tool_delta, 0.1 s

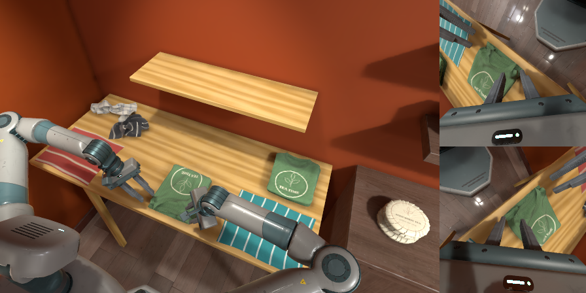R -92 906 485, -36 88 30, -31 -42 85, 40. L -272 906 566, 46 88 -8, -85 42 -33, 40. Base. Camera 983, 1 74 67, 100 -2 0

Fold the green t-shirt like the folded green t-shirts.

R503506478508496509500 L498490480491501498500 B500500500
